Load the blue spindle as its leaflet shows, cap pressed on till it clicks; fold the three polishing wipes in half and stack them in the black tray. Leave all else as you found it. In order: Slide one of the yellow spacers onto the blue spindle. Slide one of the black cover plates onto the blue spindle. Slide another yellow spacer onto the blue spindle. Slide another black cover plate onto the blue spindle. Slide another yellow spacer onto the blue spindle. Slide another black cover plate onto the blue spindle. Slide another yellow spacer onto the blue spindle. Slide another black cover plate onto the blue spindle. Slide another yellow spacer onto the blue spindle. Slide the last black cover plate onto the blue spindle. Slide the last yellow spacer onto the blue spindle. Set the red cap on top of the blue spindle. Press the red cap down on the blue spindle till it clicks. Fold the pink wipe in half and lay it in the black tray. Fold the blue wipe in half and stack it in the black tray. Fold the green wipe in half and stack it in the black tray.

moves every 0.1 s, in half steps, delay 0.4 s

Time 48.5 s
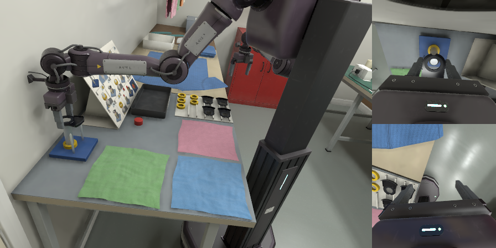C533 R596618573500600500591500541110e624573495 L410622415500600500505500600057e499565428

hold
L503502498
L503510498
L503516500
L503518500e490494510
L503520500
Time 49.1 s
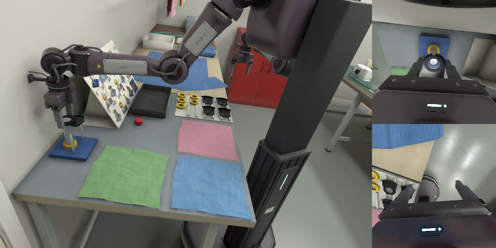C533 R596618573500600500591500541110e624573495 L410622416500600500505500600057e499565428

L504522499
L504528499
L504536499
L504542499
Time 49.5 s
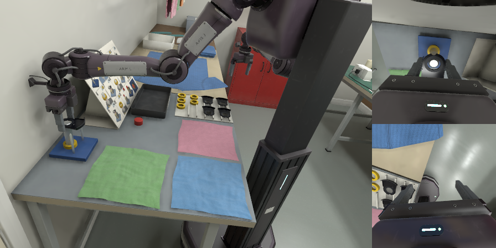C533 R596618573500600500591500541110e624573495 L410626415500600501505499600057e498565429

L504544499
L504540499
L504534499
L504524499
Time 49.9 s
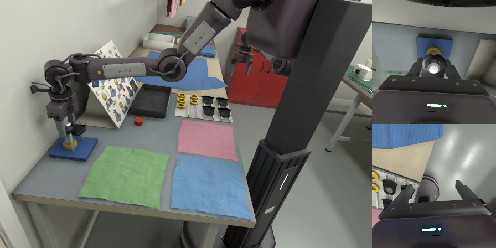C533 R596618573500600500591500541110e624573495 L410633415500600500505500600057e498564430

hold
hold
hold
L504498499500500500511
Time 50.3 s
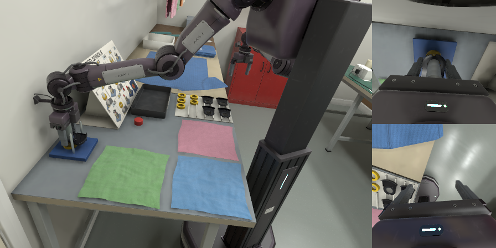C533 R596618573500600500591500541110e624573494 L410642415500600500506500600057e495563431

hold
hold
hold
hold
L502496499
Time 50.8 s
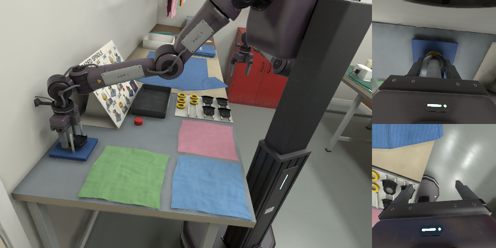C533 R596618573500600500591500541110e624573494 L410644415500600500506500600057e495563431

hold
hold
hold
L502482499
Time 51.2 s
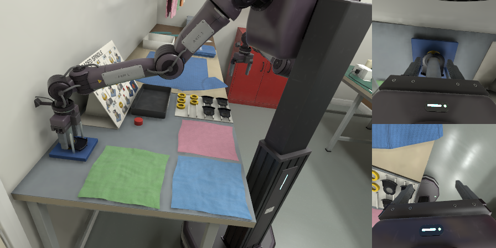C533 R596618573500600500591500541110e624573494 L410644416500600500506500600068e495563431

L502464499
L504448499
L504436499
L507428500
L517432500
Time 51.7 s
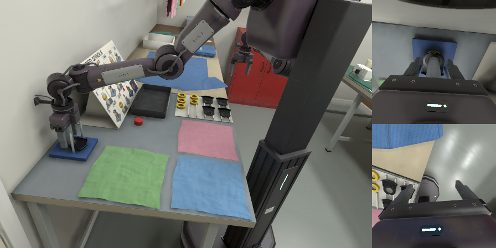C533 R596618573500600500591500541110e624573495 L410641415500600500505500600068e495563431

L551458505500506500500
L584488514499514498500
L593510534499522498500
L587520556502528499500
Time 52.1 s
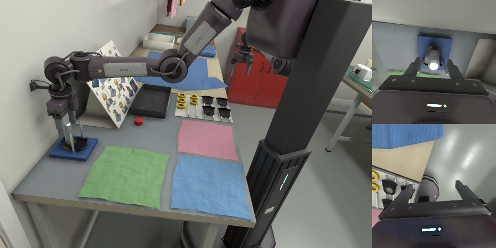C533 R596618573500600500591500541110e624573494 L411627416499600500505500600068e499565429

L576526568502532499500
L568528574500534500500
L565526576500534500500
L565522579500532500500
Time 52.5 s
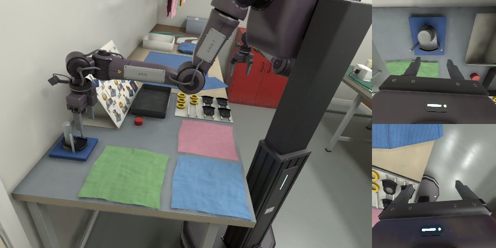C533 R596618573500600500591500541110e624573495 L427625421500600500518500598068e514573428

L563516583500530500500
L560514587502532499500
L556510588502532499500
L554508589500530500500
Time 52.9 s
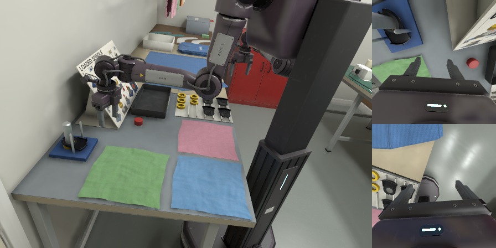C533 R596618573500600500591500541110e624573495 L442631438500600500543500590068e530577431

L554506589500528500500
L553504590502528499494
L554502589503530500500
L558502587501530502500
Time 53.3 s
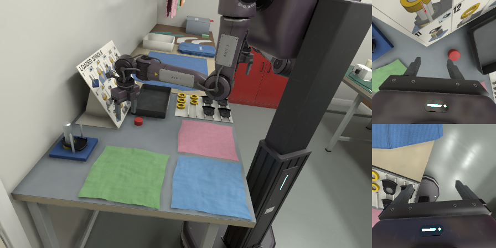C533 R596618573500600500591500541110e624573494 L455634458500600500563500578068e540577430

L563502583500532500500
L566504581502532499500
L571504577502534499500
L576504571500534500500
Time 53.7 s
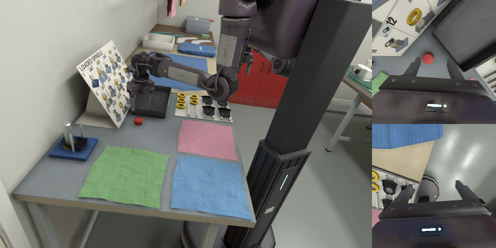C533 R596618573500600500591500541110e624573494 L467636478500600500579500561068e542577429

L582504562500534500500
L587506556502536499500
L589506552502538499500
L588508547500536500500
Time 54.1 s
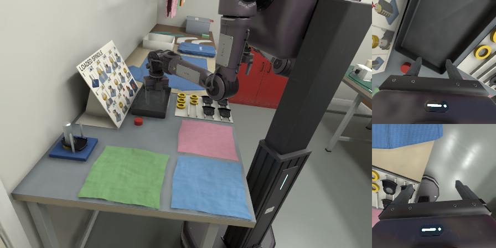C533 R596618573500600500591500541110e624573494 L482637496500600500592500539062e542577429

L579512541500530500500
L565520535502524499500
L540532521502516499500
L519540509502508499500
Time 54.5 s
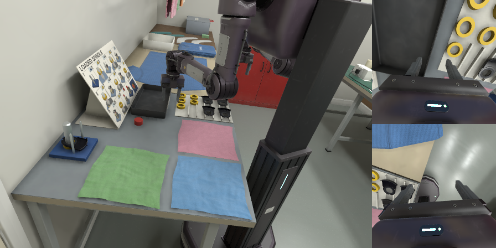C533 R596618573500600500591500541110e624573494 L501639509500600500599500512062e541577428

L506540501
L502532499
L499518498
hold
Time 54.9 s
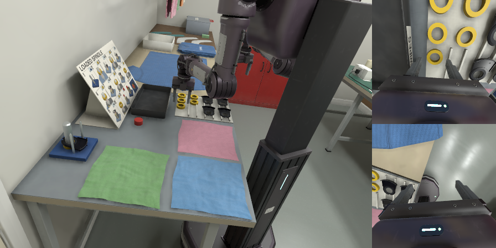C533 R596618573500600500591500541110e624573494 L513645515500600500600500496062e541577430

hold
hold
L499508498
L499498498502500506493
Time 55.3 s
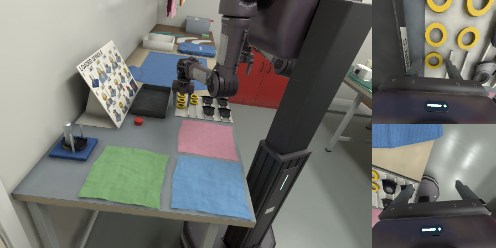C533 R596618572500600500591500541110e624573494 L513648515502600500600499495062e542577432

L499494498
L499490498501498504500
L499490496
hold
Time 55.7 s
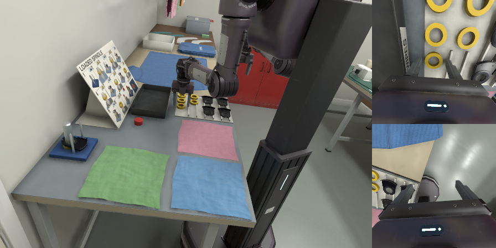C533 R596618573500600500591500541110e624573495 L513648515502600500600498495062e543577432

hold
hold
L502500499
L502502499
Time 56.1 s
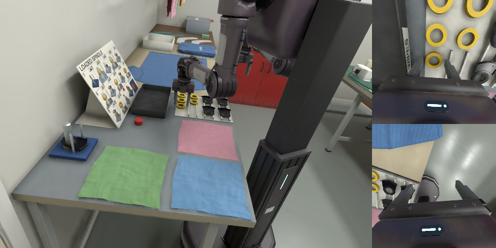C533 R596618573500600500591500541110e624573494 L513647516500600500600500496055e542577431

L500506497
L500510497
L502512499
L500512500
L500508500
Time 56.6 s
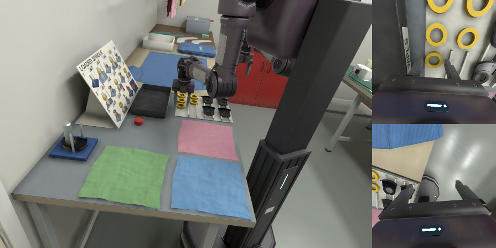C533 R596618573500600500591500541110e624573494 L513647515500600500600500496055e542577431

L502502499
hold
hold
hold
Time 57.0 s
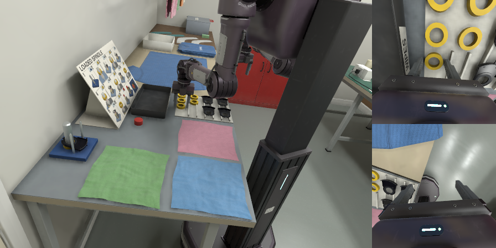C533 R596618573500600500591500541110e624573494 L513650515500600500600500496055e542577431

hold
L498500497
hold
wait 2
L502498499500500500460
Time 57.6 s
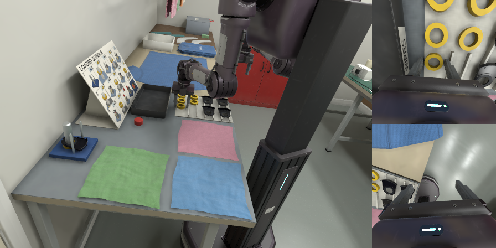C533 R596618573500600500591500541110e624573494 L513650515500600500600500496055e542577431

L502498499500500500460
L499498498500500500460
L499500498500500500460
L502500499500500500490
L502500499500500500490
L502500499500500500490
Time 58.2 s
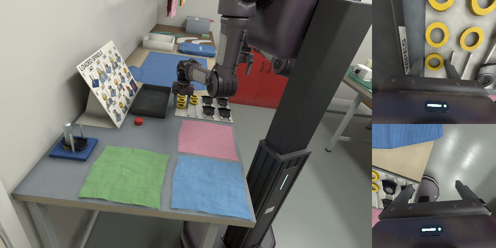C533 R596618573500600500591500541110e624573494 L513651515500600500600500496050e542577431

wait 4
L500484497
L500468497
L493454493500498500500
L479448485500492500500
L453460472500482500500
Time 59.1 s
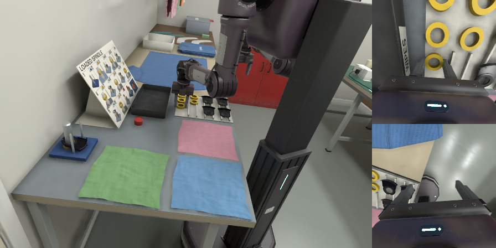C533 R596618573500600500591500541110e624573494 L513651515500600500600500496044e542577431

L429478460500472500500
L416488452500466500500
L414490449500464500500
L415490443500464500500
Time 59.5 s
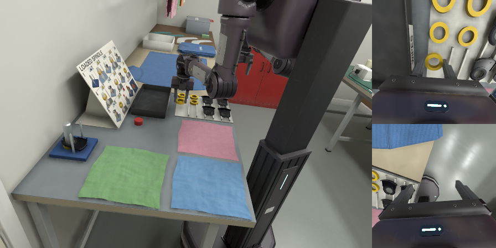C533 R596618573500600500591500541110e624573494 L511641514500600500600500499044e541577429

L417488439498464501500
L422490433498466501500
L427492427501466502500
L434492419501466502500
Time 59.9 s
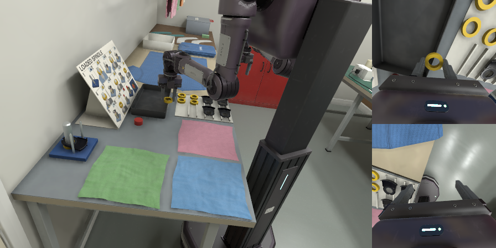C533 R596618573500600500591500541110e624573494 L493638504501600500597499523044e542577428

L439492416498468501500
L444492415498470501500
L446494411500470500500
L449494409500472500500
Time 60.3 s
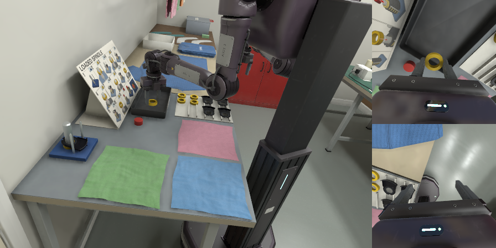C533 R596618573500600500591500541110e624573494 L475636490500600501588499548044e543577429

L452492409498472501500
L452490409498472501500
L450488410500472500500
L448486411500472500500
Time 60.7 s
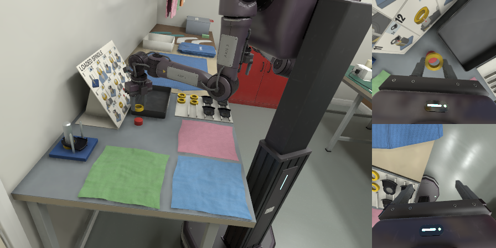C533 R596618573500600500591500541110e624573494 L462635470500600501573499568044e543577430

L444482412498472501500
L444478415498472501500
L443474418500472500500
L441472419500472500500
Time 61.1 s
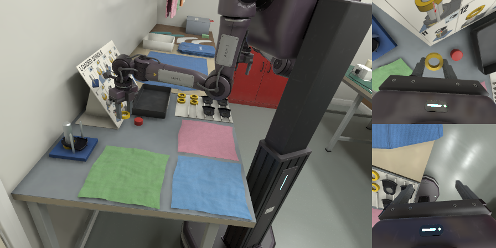C533 R596618573500600500591500541110e624573494 L451633450500600501557499582044e539577431

L438468424498474501500
L434468436498474501500
L432472450500474500500
L433476469500478500500
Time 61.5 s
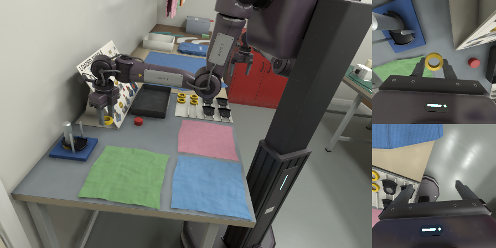C533 R596618573500600500591500541110e624573494 L438629431500600501538499593044e527576431

L438480486498480501500
L452486495498484501500
L466490497500490503500
L484494499
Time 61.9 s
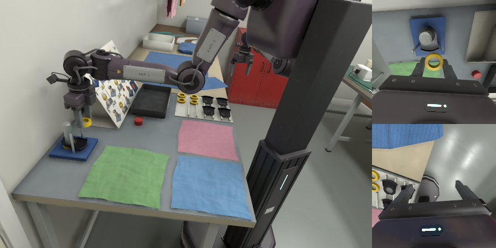C533 R596618573500600500591500541110e624573495 L423623417501600501518499598044e511572428

L499496498500498500500
hold
hold
hold
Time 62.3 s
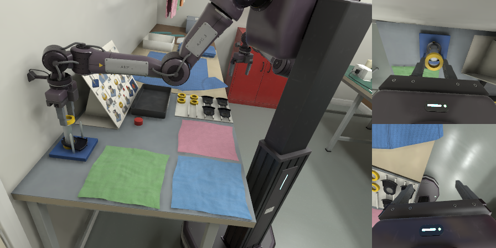C533 R596618573500600500591500541110e624573495 L411620415500600500506500600044e500566427

hold
hold
L506496501
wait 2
L502498499
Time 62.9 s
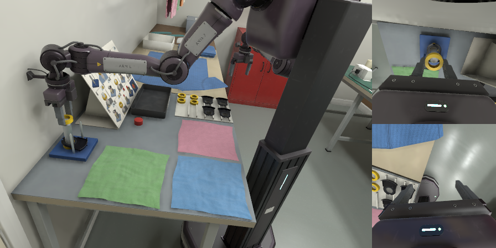C533 R596618573500600500591500541110e624573494 L410620415500600500505500600044e499565427

hold
L502502499
L502512499
L502518499
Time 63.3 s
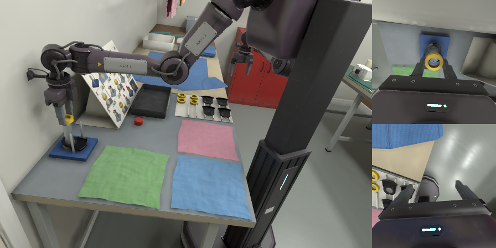C533 R596618573500600500591500541110e624573495 L411620415500600500505500600044e500566427

L502520499
L503522500e493494510
L503528500
L502534499
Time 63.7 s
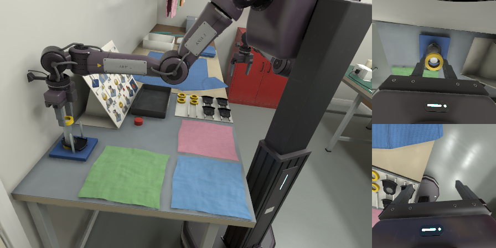C533 R596618573500600500591500541110e624573495 L410622415500600500505500600044e499565427

L503540498
L503544498
L503546500
L503542500
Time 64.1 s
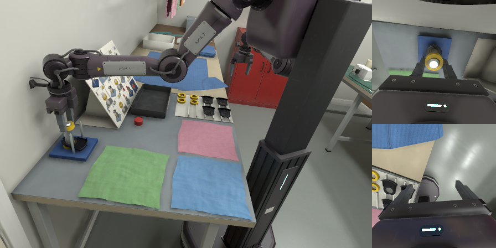C533 R596618573500600500591500541110e624573495 L410628416501600500505500600044e498565429

L502536499
L502526499
hold
hold
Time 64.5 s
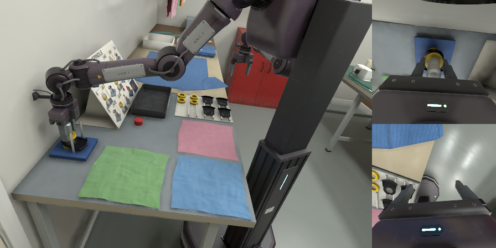C533 R596618573500600500591500541110e624573495 L410639415501600500505500600044e497564430

hold
hold
hold
L503496498
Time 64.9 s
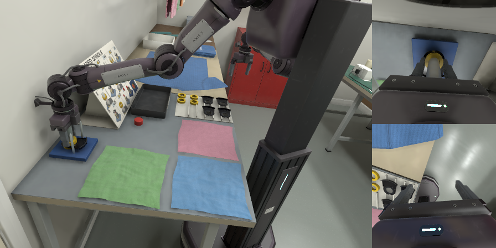C533 R596618573500600500591500541110e624573495 L410643415500600500505500600044e495562430

hold
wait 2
L504498499500500500514
hold
hold
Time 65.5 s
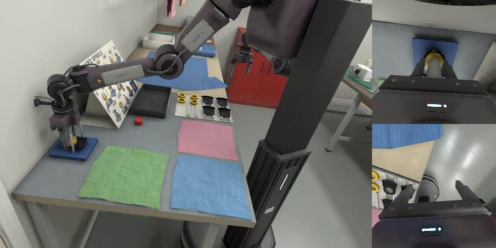C533 R596618573500600500591500541110e624573495 L410643415500600500505500600044e495562430

hold
hold
hold
hold
hold
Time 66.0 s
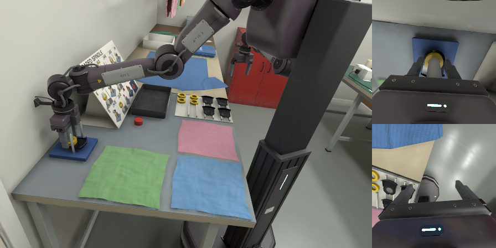C533 R596618573500600500591500541110e624573495 L410643415500600500505500600058e495562430

L502482499
L502464499
L503446500
L506436501
L509428499500502500500
L517432500500506500500
L545460504500518500500
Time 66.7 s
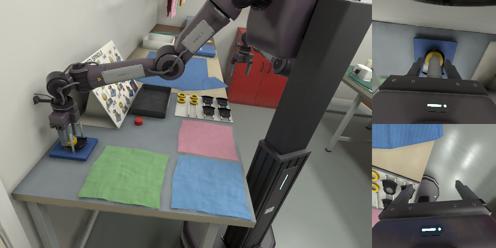C533 R596618573500600500591500541110e624573495 L410640415500600500505500600058e496563430

L569488507500530500500
L568502512502536499500
L553504519502536499500
L541508522500536500500
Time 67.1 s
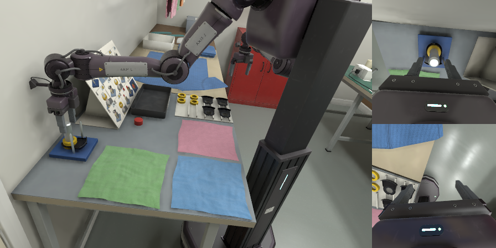C533 R596618573500600500591500541110e624573495 L412625415500600500507500600058e500566428

L533510525500538500500
L529512526500538500500
L526510526500536500500
L526508526500536500500
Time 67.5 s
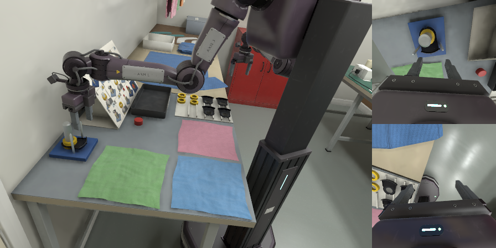C533 R596618573500600500591500541110e624573495 L425624418500600500532500595058e514573428

L526508526500536500500
L527510527500536500500
L527508527500536500500
L527508527502536499500
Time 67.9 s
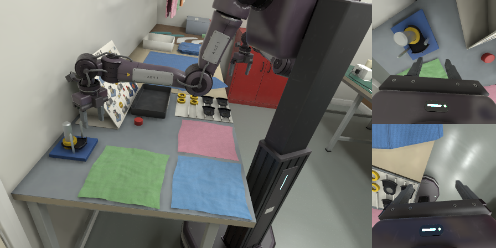C533 R596618573500600500591500541110e624573495 L431627424500600500558500582058e521575430

L525508528502536499512
L525508528500536500500
L525508528501536502500
L525506528501536502500
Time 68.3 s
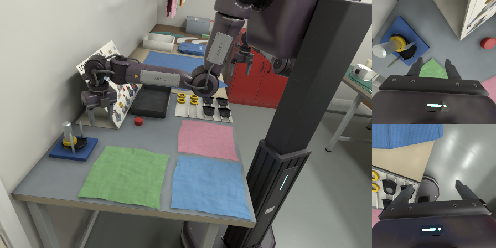C533 R596618573500600500591500541110e624573495 L437629430500600499578500562058e527576431

L525504531500538500500
L525504531500538500500
L525506531500536500500
L523504532500536500500
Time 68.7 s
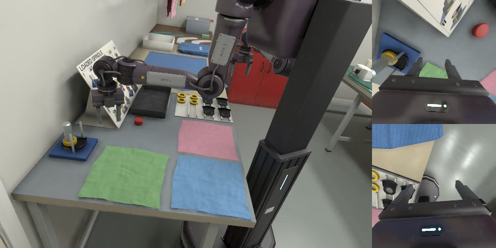C533 R596618573500600500591500541110e624573495 L442631437500600500593500538058e532577432

L525502534500536500500
L526504536500536500500
L525504534500536500500
L525502534502536499500
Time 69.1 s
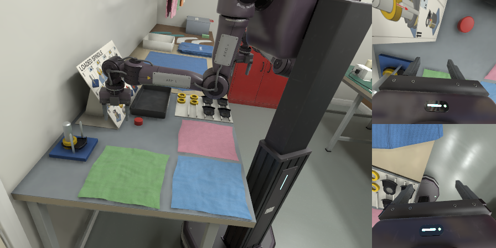C533 R596618573500600500591500541110e624573495 L447633444500600500600500510070e537577432

L523500535503536500500
L523500535501536502500
L523502535500536500500
L523502535500536500500
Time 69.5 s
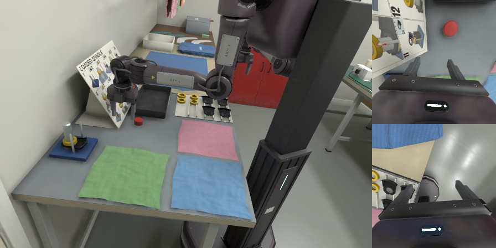C533 R596618573500600500591500541110e624573495 L452634452500600499598500481070e540577432

L523502538500536500500
L523500538500536500500
L523500535500538500500
L523500535500538500500
